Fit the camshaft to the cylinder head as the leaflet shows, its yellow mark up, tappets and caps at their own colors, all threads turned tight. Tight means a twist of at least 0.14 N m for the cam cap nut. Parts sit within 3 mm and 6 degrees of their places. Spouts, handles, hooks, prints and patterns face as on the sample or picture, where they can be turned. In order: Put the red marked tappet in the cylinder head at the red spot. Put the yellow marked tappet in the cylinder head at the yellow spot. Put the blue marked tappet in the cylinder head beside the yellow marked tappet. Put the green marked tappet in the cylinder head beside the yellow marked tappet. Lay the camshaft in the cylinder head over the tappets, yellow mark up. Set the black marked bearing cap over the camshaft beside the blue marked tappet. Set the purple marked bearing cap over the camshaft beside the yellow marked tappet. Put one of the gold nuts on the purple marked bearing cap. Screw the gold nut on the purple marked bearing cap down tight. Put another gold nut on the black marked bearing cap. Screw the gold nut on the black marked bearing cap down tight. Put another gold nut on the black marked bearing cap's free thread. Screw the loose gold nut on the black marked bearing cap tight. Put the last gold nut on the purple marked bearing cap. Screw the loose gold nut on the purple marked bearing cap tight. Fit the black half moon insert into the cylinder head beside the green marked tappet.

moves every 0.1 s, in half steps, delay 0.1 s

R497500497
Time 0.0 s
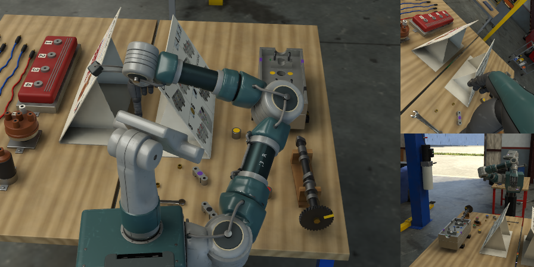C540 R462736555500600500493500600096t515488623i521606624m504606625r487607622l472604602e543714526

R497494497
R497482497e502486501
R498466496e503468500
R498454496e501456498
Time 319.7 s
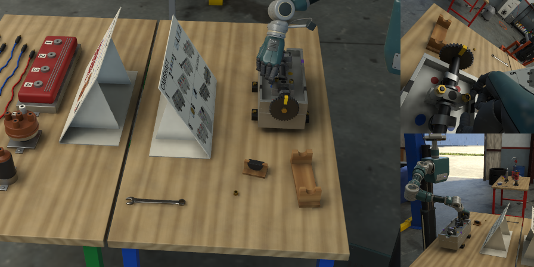C540 R559791662500600500468500405012t517528606i517567608m507543574r490540566l478539560e637720713

R475498467e468502492
R475500433e457506486
R493498442i500501500
R516498477
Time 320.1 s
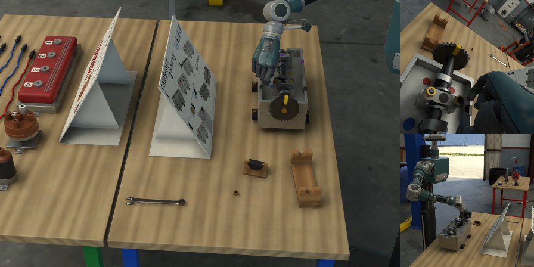C540 R554791655500600500468500405011t517528606i517565608m507543574r490540566l478539560e631721711

R527500502
R524500509
R523500501
R523500491t502500500
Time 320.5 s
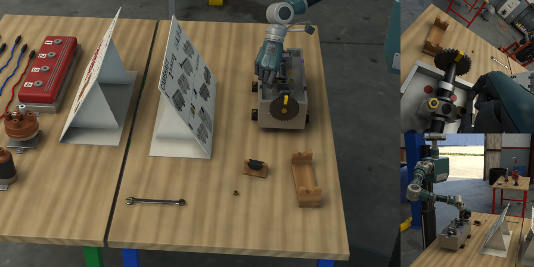C540 R558791656500600500468500405012t516528606i517566608m507543574r490540566l478539560e635721713

R519500480t503500500
R516500474
R514498473
R515498484
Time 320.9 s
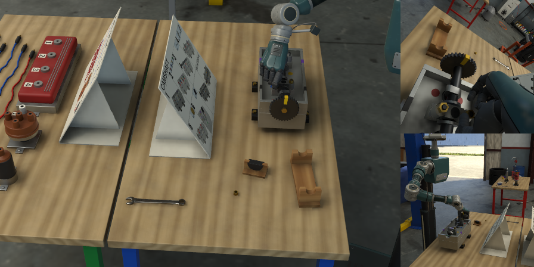C540 R562791653500600500468500405013t519527607i517566608m507543574r490540566l478539560e636721713

R524500525
R528500561t499500500
R511498553
R488498518
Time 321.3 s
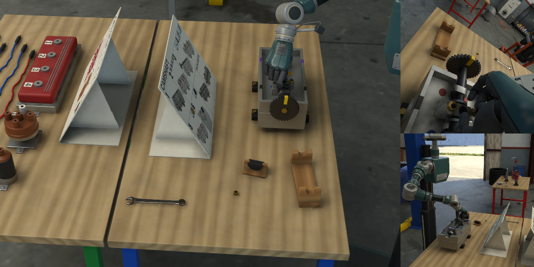C540 R566791660500600500468500405012t518528606i517566608m507543574r490540566l478539560e643719715

R476500491
R476500485
R478498495
R478498505e483496499
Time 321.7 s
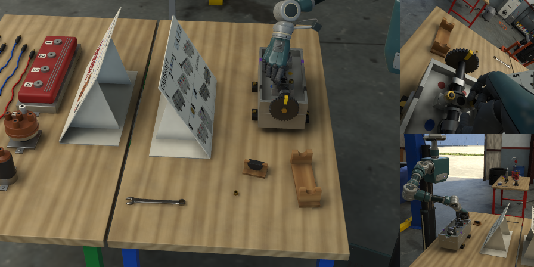C540 R562791659500600500468500405012t518528606i518567608m507543574r490540566l478539560e638720714

R484498513
R489498520i500498499
R490500518
R484500507i500498499
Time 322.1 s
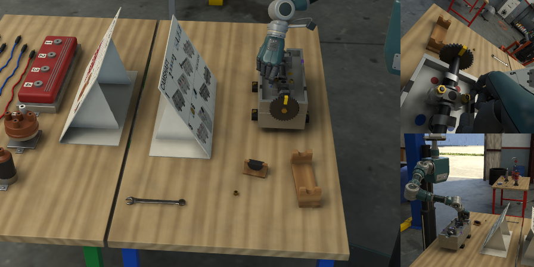C540 R558791662500600500468500405013t518527606i517567608m507543574r490540566l478539560e637720714

R477500468
R475498433
R494498441i500501500
R515498476
